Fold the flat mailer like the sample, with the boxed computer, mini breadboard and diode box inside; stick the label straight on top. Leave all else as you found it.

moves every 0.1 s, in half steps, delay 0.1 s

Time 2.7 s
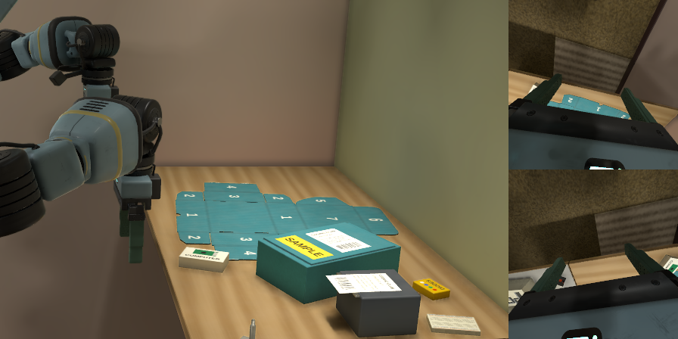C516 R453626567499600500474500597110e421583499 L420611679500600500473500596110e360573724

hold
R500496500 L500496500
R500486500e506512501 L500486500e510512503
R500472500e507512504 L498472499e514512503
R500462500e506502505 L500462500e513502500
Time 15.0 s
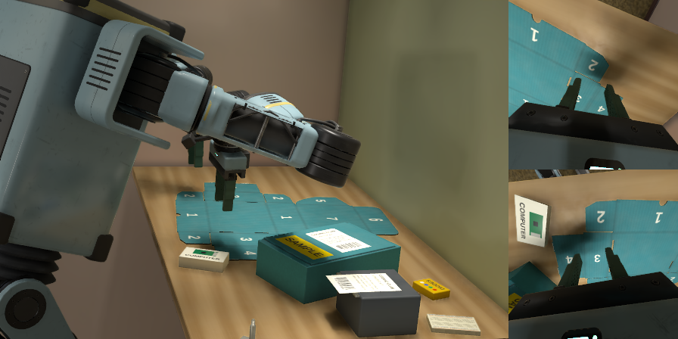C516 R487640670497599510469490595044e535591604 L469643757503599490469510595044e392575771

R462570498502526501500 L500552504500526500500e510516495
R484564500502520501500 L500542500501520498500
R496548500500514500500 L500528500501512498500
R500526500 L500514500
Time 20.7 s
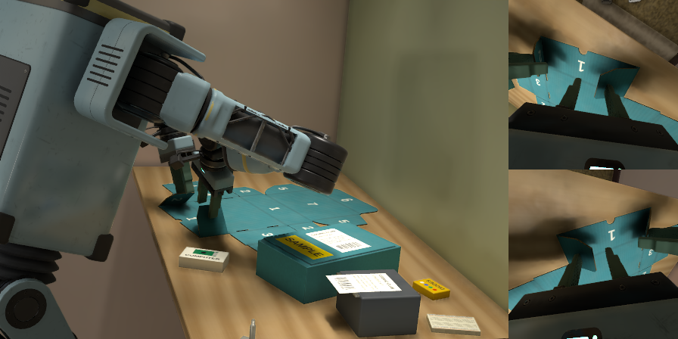C516 R482648691495593536449467579044e532596611 L466648722529593478456533584044e385582770

R535522442485508463476e502496504 L466522559538494495476
R526528462487508464500e492506525 L478530540538492495500
R513522482487508467500e484510546 L490526520536490494500
R506512494492506479500e484506537 L499512509524494496500
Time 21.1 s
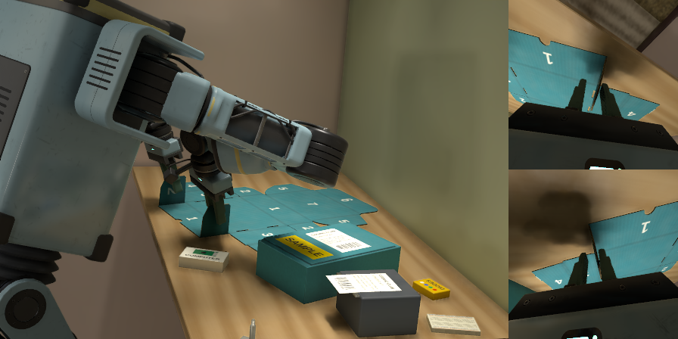C516 R488651680522594526447489584020e532594613 L460652732533594506453510588020e379581771

hold
hold
R500502500500500500480 L501502498500500500480
hold
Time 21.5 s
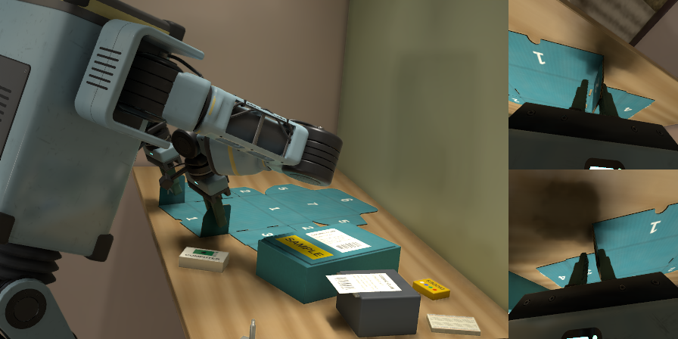C516 R488652680529593523448495585014e530595617 L460653733534593514451505587017e382583770

R500500500 L500500500
hold
R501500498496500502500 L500500500498502503500
R504498500489498514500 L503496502492502516500
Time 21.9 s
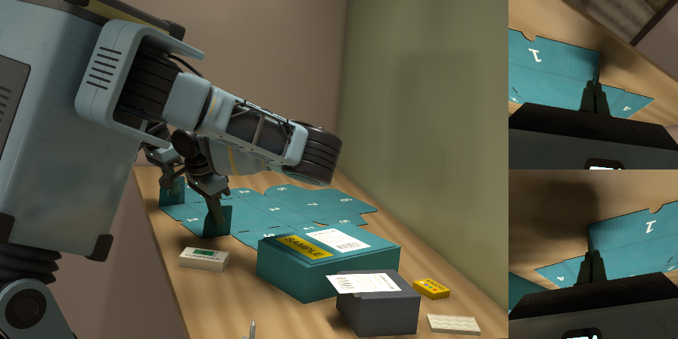C516 R488652680528593523449495586002e530595617 L460653732533593513450505587002e382583770

R510494503483498527500 L508494507485502528500
R513494506479498534500 L510492506482504534500
R513496506479498534500 L510492506481504535500
R513498506478498536500 L512492507481504535500
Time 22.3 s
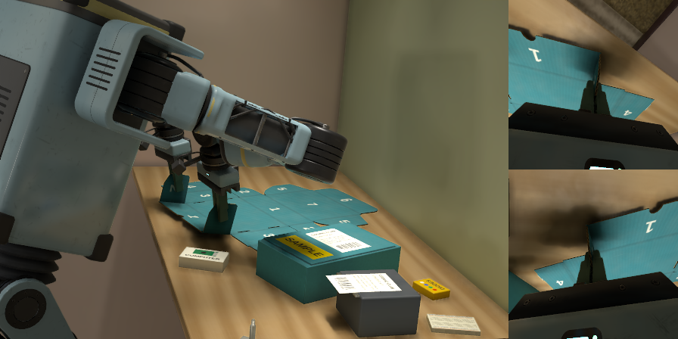C516 R490651681510599512450495586002e532593615 L461651734515599503449505586002e388581770

R513498506478498536500 L512494507479504534500
R514500504478496536500 L512494507479502534500
R514502504479496534500 L512496507479502534500
R513504506479498534500e495502511 L514496508479504534500e558498481
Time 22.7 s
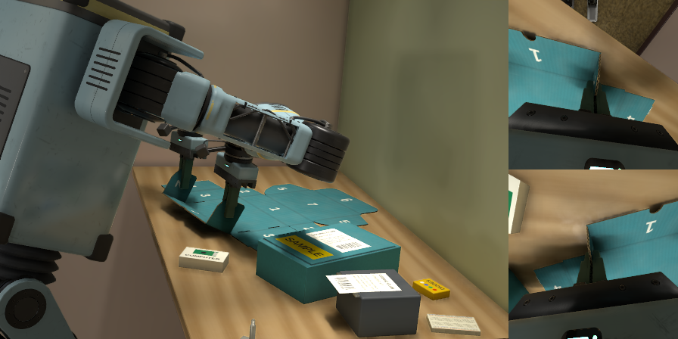C516 R492649683484599497451495587002e533592614 L464650735489599488447505585002e398579769

R511506505482498534518e493504515 L512498507481504531518
R508506502489496522500 L507498504489504519500
L502500501496502507500
hold
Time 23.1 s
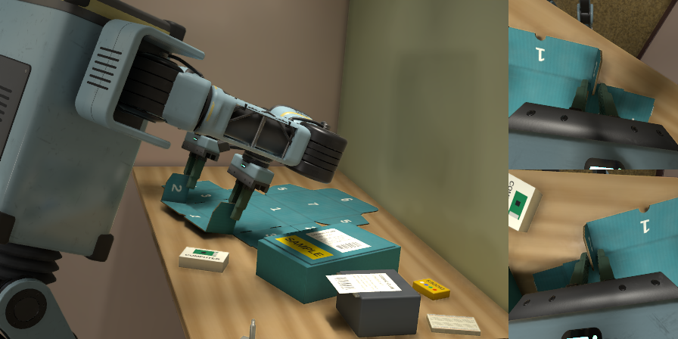C516 R494650684465593486451495587020e531593617 L466650736471593477448505585020e409580765

R503498502501500498524 L503500502501500498524
R527496509503500495500 L520498517501500494500
R552494518506500490500 L540494534505500489500
R578500522511502486500 L557500556508500484500
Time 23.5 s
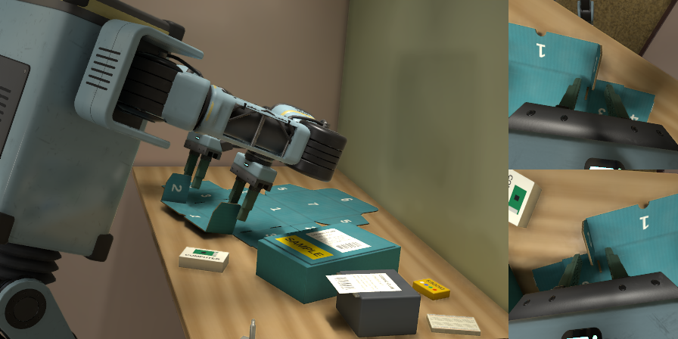C516 R498649685468594488451495587044e532592617 L469649739474594478448506585044e410580765

R594510522515502483500 L567510571508500479500
R601516522516500482500 L568516577509498477500
R603520518514500481500 L568520581510498476500e523502488
R602520517514500481500 L568522581510500476500e528502484
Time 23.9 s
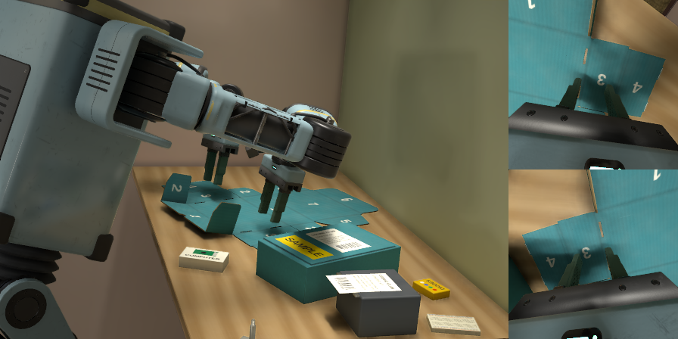C516 R521652690482598499451492587044e533589614 L484652756490598484449508585044e415580762

R600522516514500481500 L566522580510500476500
R585526514513500482500 L556526566510500480500
R565532512510502487500e500502500 L543532552507498485500
R535532507 L526534530505498491500
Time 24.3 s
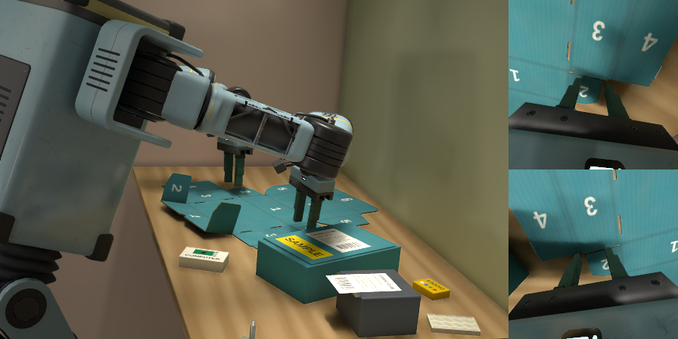C516 R538656693493599507450490586044e533589613 L495656769502599490450510586044e420582758

R512528503502500497500 L510532511
R498520499 L502520501
hold
hold
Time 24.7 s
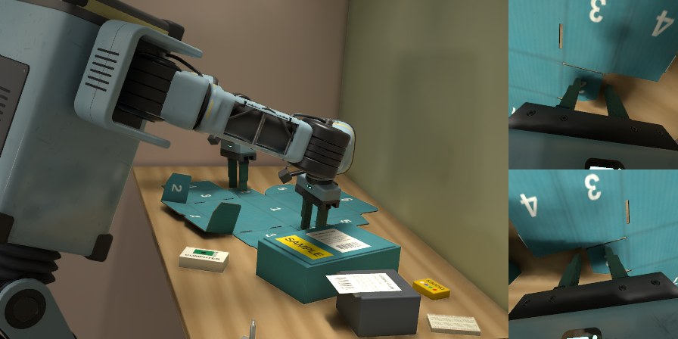C516 R541660694495599509450490586044e533590614 L497660772505600492450510586044e424585755

R498506515499498502500 L504506493498498499500
R498502529499494502500 L508502486498498499500
R494502536504486500500 L512500477498508499500
R489500526507482497500 L513500475500516496500
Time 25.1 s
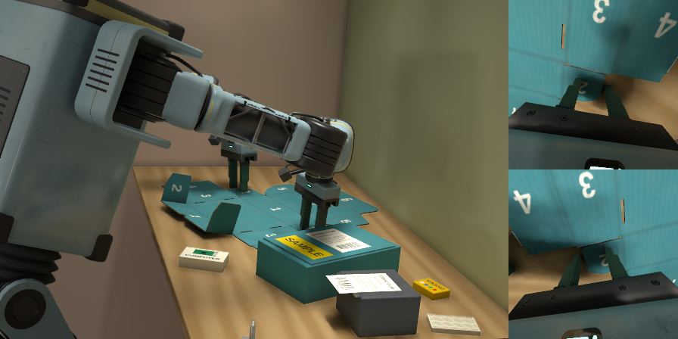C516 R541660697495600508447491585044e532590618 L498660770505600492449509586044e424585755

R491498515514488485500 L508496484508510484500
R491492515521498477500 L510492483509500473500
R490486517522514487500 L511486481500486477500e458492526
R489482519520524505500 L513482482486476484500e481494512
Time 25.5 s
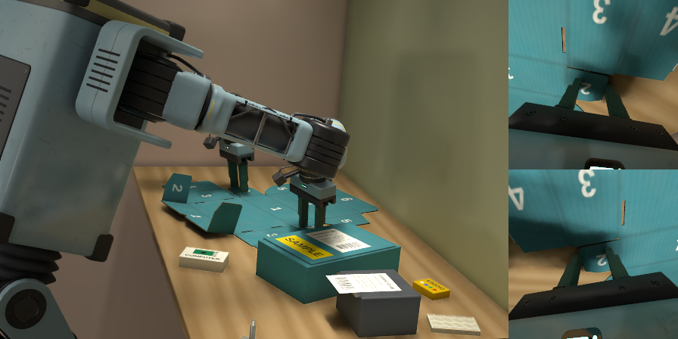C516 R541660698506599514444492582045e533590616 L498660770516599499453508588045e418585759

R490476517526518518500 L515476483474482484500e480502509
R488468516533504522500 L514472481465494481500e475512510
R484464518537494525500 L512466477460504478500e476514509
R481462524536490526500 L515464472460510481500
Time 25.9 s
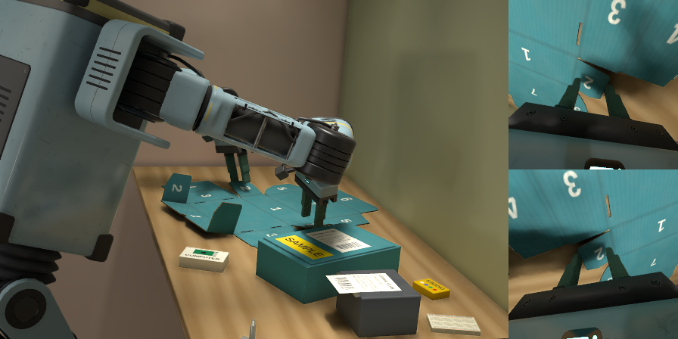C516 R541654699499595530454472584045e534591608 L499654769526595485445528579045e412584762

R472458534525486532500 L522462460462516493500
R472460539513484533500 L524462456466518503500
R471464548505488522500 L528464454479512504500
R468478549 L527478451492504502500
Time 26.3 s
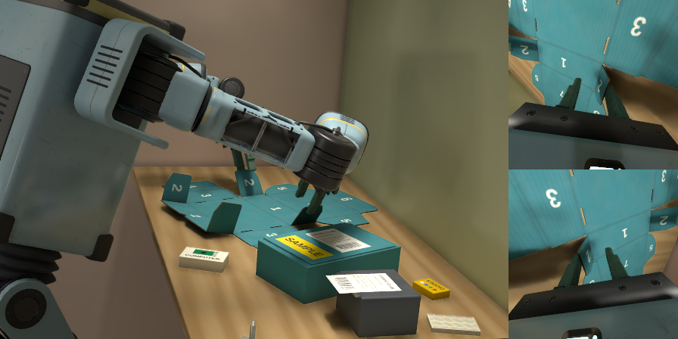C516 R535645707474587542455451574044e534592609 L504645760526587458455549574044e418585759

R464492551e491494546 L530490446
R465506554 L533506445
R469524551 L533524450
R473538544 L527536456
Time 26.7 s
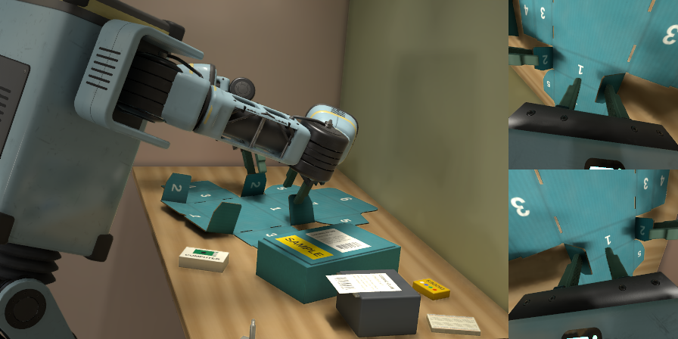C516 R528645718474587542455450574044e531592619 L511646749526587458455550574044e423586756

R480544532 L520542468
R487540522 L513542478
R493530512 L507532488
R497520505 L503520495
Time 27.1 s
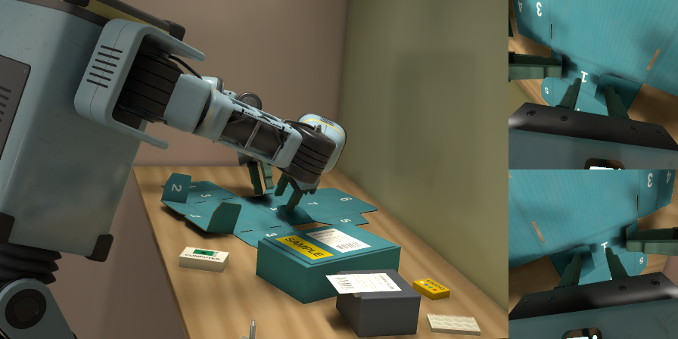C516 R525653723474587542455450574044e527595625 L514653744526587458455550574044e426590752

R499510502 L501510498
R500502500498500499500 L500500500502500501500
R503484495490500494500 L496484507512500507500e504474509
R508464486478500487500 L491464515522500513500e505454515
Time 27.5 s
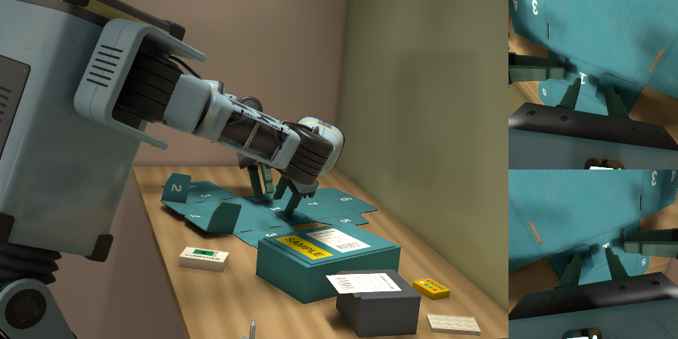C516 R525655724475588541454452575044e526596626 L514655744525588459454548575044e427591751

R520452468472500481500 L480454532529500518500e501446517
R530458450469500481500 L468458549530500520500e500450516
R541476436469500481500 L462476563531500519500e493462515
R536490433473500483500 L456492560527500517500e486472515
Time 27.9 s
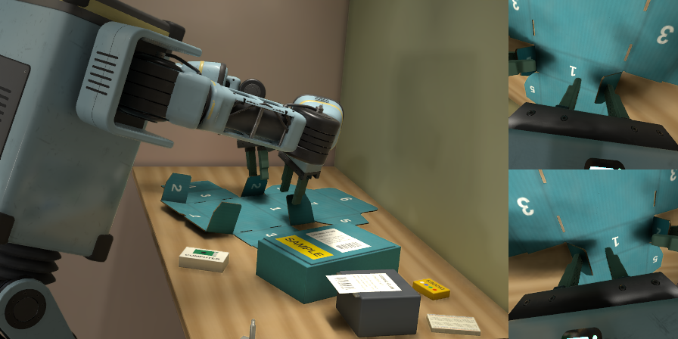C516 R531645714489597519449478583044e530585627 L508645754512598481449522583044e427579755

R492504437481500489500 L440504522519500511500
R449508441490500494500e518498462 L424508482510500506500
R450512432494500499500e521502447 L416512489505500503500
R480516418e522504429 L418518520
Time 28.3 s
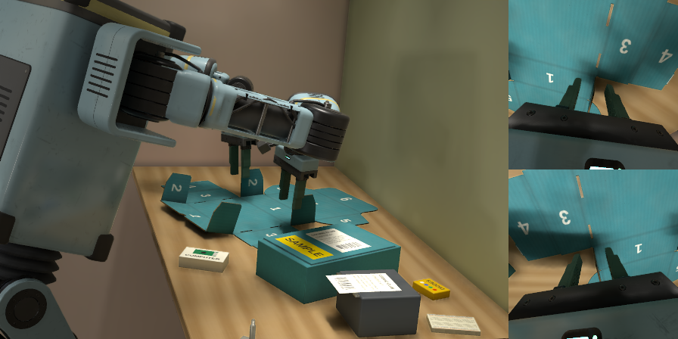C516 R525647700495599510448489585044e534584618 L493647755506599492448510585044e415576763

R507524408 L423522547
R519526404500500500500 L423526558
R520526402 L421526564
R520526402 L421526564e433500518
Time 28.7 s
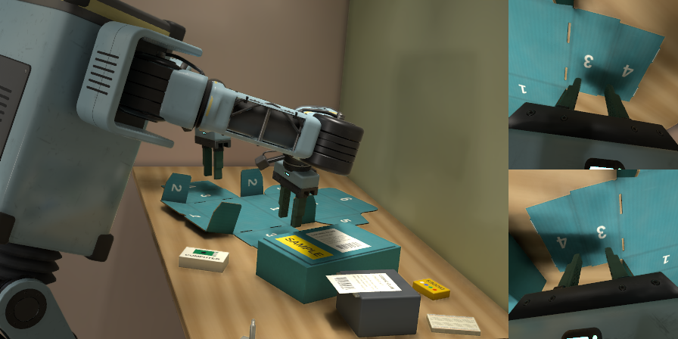C516 R528652679495599510448489585044e538585598 L476652767506599491448510585044e399578769

R519528411 L432528557
R518532429 L445532548
R510536457 L466536529
R505534484 L488532512
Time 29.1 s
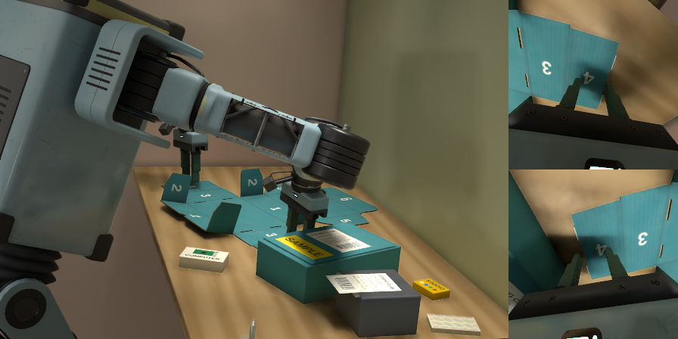C516 R531658664495599510448489585044e537586585 L465658776506599491448511585044e390579770

R502524497e500502504 L499522502
L500510500
hold
hold
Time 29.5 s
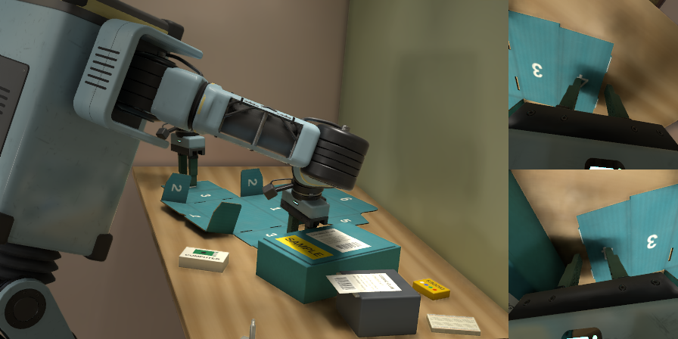C516 R531660664495599509448490585044e537586584 L464660777506599492448510585044e389580770

R495508511 L503506495
R491504523500498500500 L507502488
R485502528502488501500 L510500480498508499500
R483500527505482499500 L512500477500516496500
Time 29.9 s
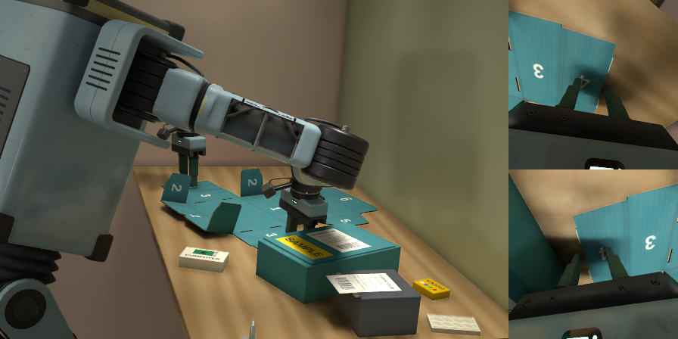C516 R530660666495600507445491583044e537587588 L465660775505600492450509586044e390580770

R488498516513488487500 L508496484508510484500
R491492515522498479500 L508492486510500471500
R491486518523514488500 L513486487500486477500
R493480519520526505500 L517482484488476486500
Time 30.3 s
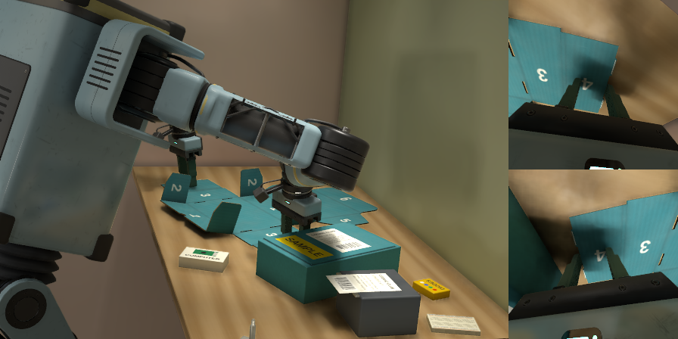C516 R529660667506599514442492581045e537587586 L464660775516599499452509587045e384580771

R496474518526520516500 L517476484474482484500e485496502
R491470518533506522500 L515470483466494479500
R486464519538494526500 L513464478461504479500
R485460521534490525500 L514464473462510482500
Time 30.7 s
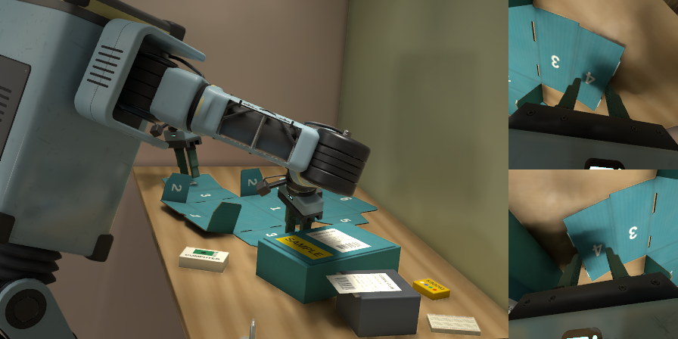C516 R530653668496594533454469583045e536586575 L466653774528594482446531578045e378579771

R480466530513486524500 L518470466472514500500
R478476533492484521489e512492545 L520478468483516516489
R482496529490490513500e510496548 L517496475493512515500
R490516517495496504500 L509518485500504507500
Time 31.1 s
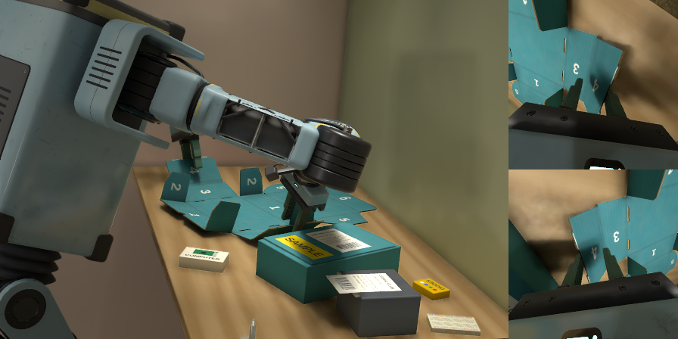C516 R527648672481592533451462579034e537585577 L469648769522592468451539578034e382579771

R493516508 L503518490
R495506504
R498502503500500500500
R498500503500500500466 L503502499500500500466
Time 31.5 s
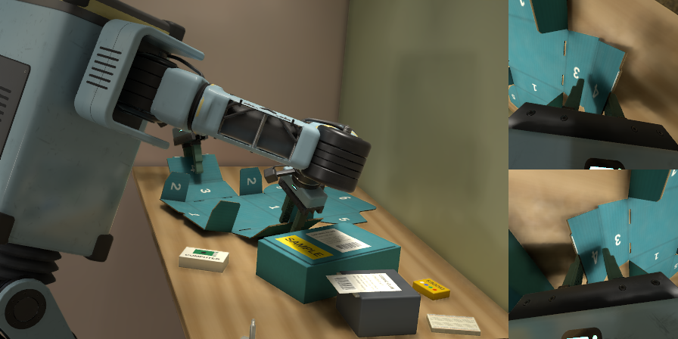C516 R526651673480593532451463579034e537586580 L469651768520593469451537579034e385580771

R498500503
hold
hold
hold
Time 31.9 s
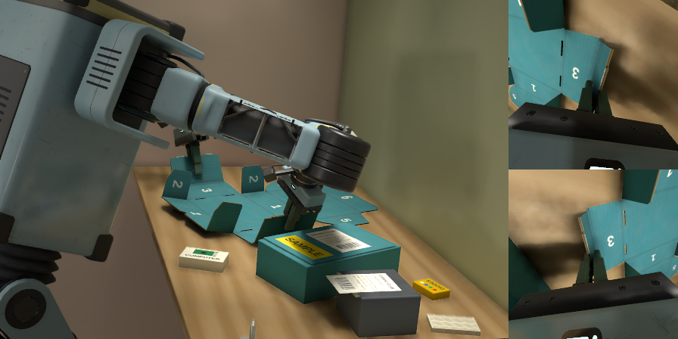C516 R525650675480592534452461578002e537586581 L470651766521592467452539579002e386580771

hold
R505500491 L494496510
R503486495 L496482507
R499466502493498496500 L502464501
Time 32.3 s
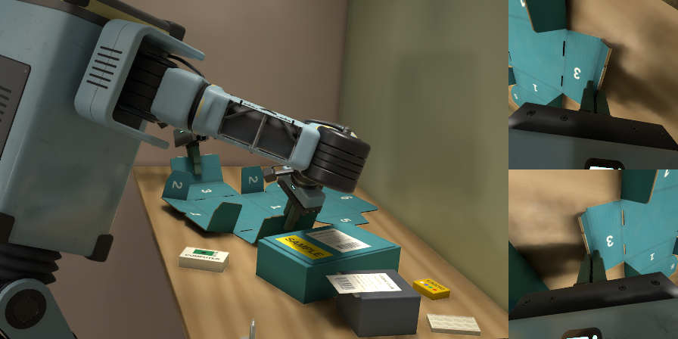C516 R525649675479592534452460578002e537586581 L470650766521592467452539578002e385580771

R493446512488498493500 L508444491510500506500
R484436526485498491500 L515434476516500512500e520456505
R469432547479498488500 L530432455519500514500e544452501
R459438564476498485500 L538440437523500516500
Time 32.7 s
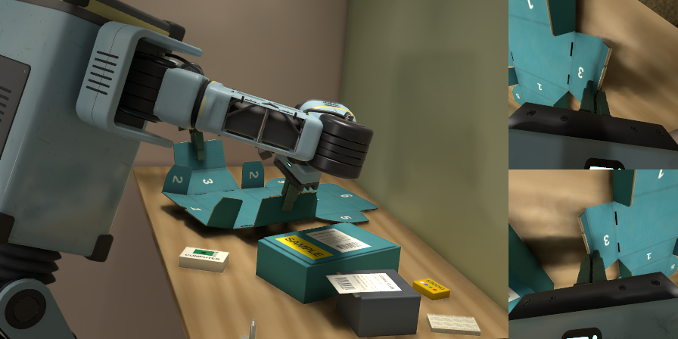C516 R522637680486596523450473583002e539580591 L473637761514596477449527582002e390572772

R455452574474498482500 L543454430527500517500
R457472567474498484518e483468628 L540472433526500516518
R471484543485498491500 L527486456515500509500
R488494516
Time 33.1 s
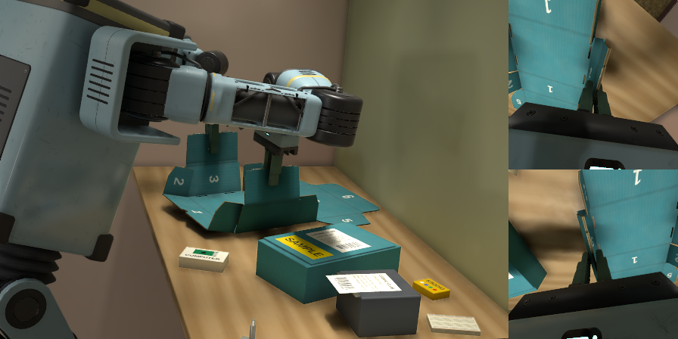C516 R514630692496600506448492585019e538575612 L481631750505600494447508585012e402567769

L502498497
R500492500 L500490500
R508456491 L494456510
R509426482501496498540 L490426520499504502540
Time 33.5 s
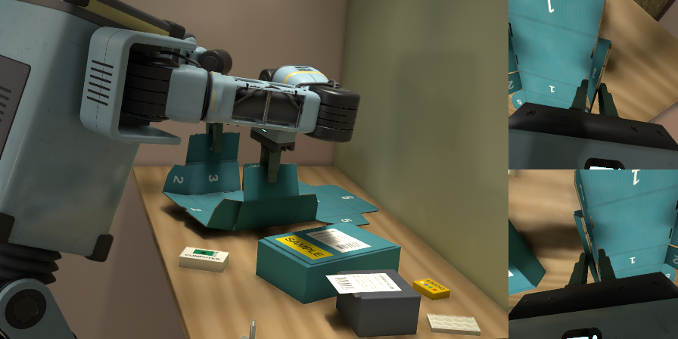C516 R514629693496600506448493585020e537574616 L481629749504600494447507585020e404566769

R489446484500484496500 L503444518502516504540
R462490493499472495500 L520486510503530507540e532486489
R452512499497466493500 L528508508503538507540e542494485
R451512500497466493500 L529508510503538507540
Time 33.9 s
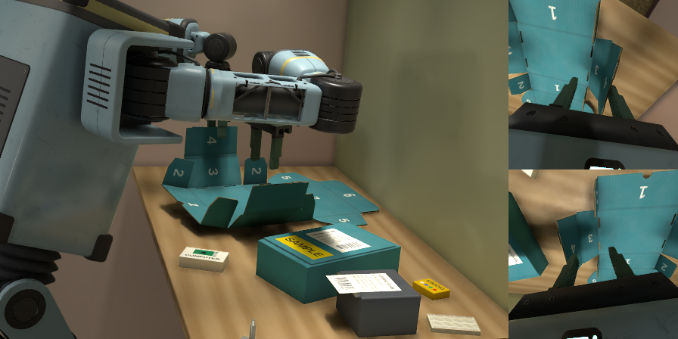C516 R510620690499600505436495577060e538569615 L483620752500600495461505592063e406562768

R450510498498466492500 L529506510503538507540
R448514497498466492500 L527508509503538507500
R451514500498466492500 L528508508504538505500
R451514503497466493500e487498532 L529510510506538506500
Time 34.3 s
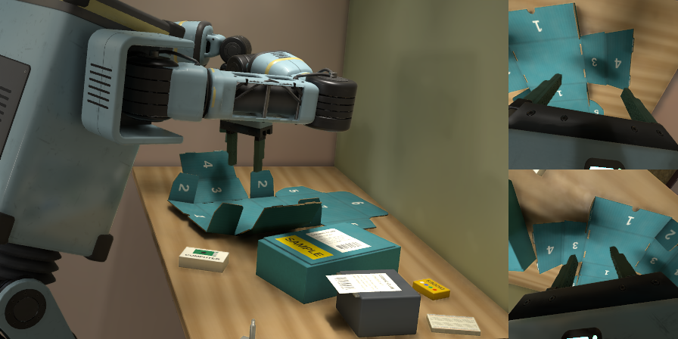C516 R499623689504600504419501558060e536570620 L489621755494600498488501599110e415562764

R454516507499466495500e486496534 L529510510506538506500
R456518511500466493500 L527510509504538505500
R456522515498466492500 L524514507503538507500
R458520519498466492500 L524516507503538507500
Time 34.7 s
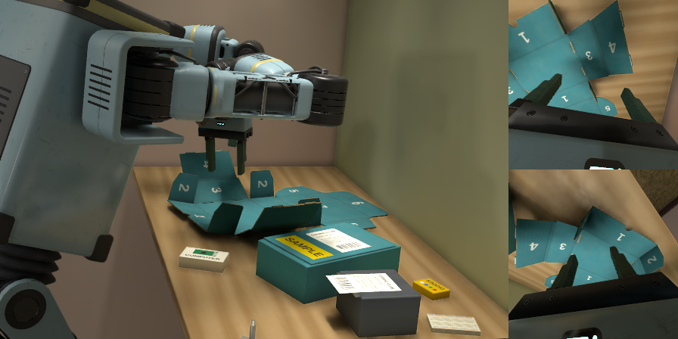C516 R489627691508600504407506535060e533569627 L495624757490599503517499599110e423563760

R460522520497466493500 L521520508504538505500
R459522522499464495500 L521520508504538505500e527502479
R457524521500466493500 L517524506506538506500
R459524522498466492500 L517524506506538506500
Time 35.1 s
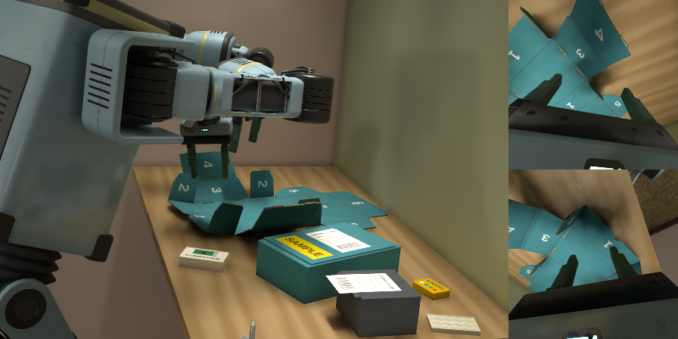C516 R479632696513599506401512507060e526571639 L500628758487599510547497588110e431564754

R459524522498466492500 L516528505503538507500
R460522523498466492500 L516526505503538507500
R463526522500466493500 L516528505504538505500
R468528522500466493500 L517528506504538505500
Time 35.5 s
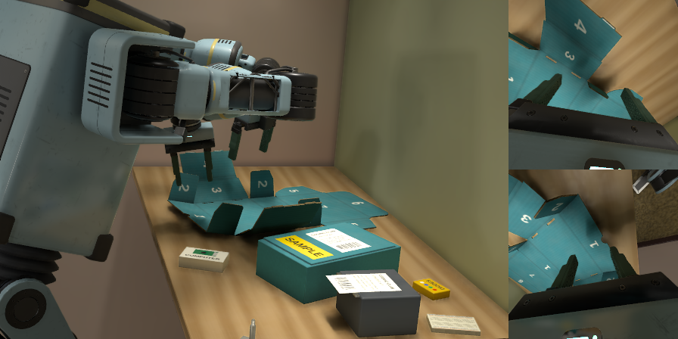C516 R471637701517598508404518481060e519573647 L503634759486598517570498571110e435567750

R474532527497466493500 L516532505503536507500
R481536528497466493500 L514540504503532507500
R484540526500466493500 L510566503502520504500
R487544525500470493500 L504590500e513544475
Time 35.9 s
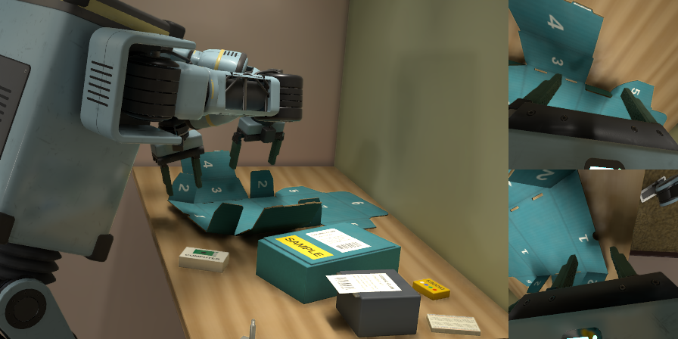C516 R466644706519598511411522460060e515575652 L506642760486597521584500554110e438571746

R492546516500480496500 L500580500501502498500
R496540507e489514507 L500552500
R499524502500498500500 L500526500
L500510500
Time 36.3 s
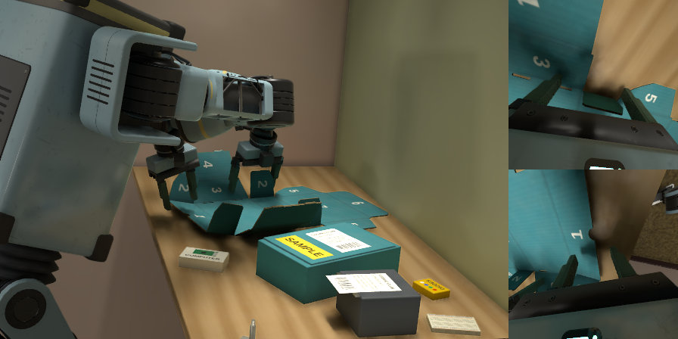C516 R465653709521597513417524449060e511579655 L506657760487597522585500552110e440579742

hold
hold
R511502505500508500500 L519500481500508500500
R523504509501516498500 L532504466500516500500
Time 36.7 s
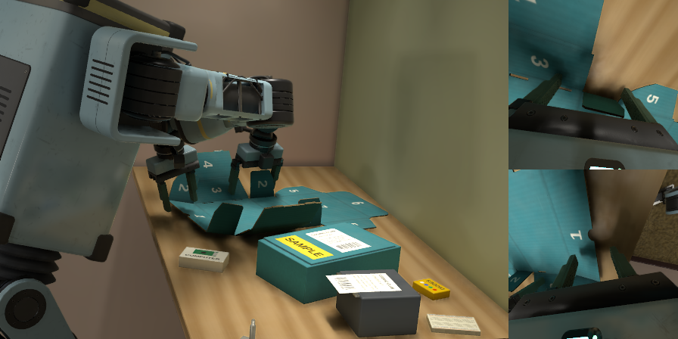C516 R465653709521597513417524449060e510579655 L506657760487597522585500552110e441580742

R524508510504512493500 L524516472500512500500
R522512511507506488500 L506526490
R514502511510500480500 L497524501
R514488508512500477500 L497518501
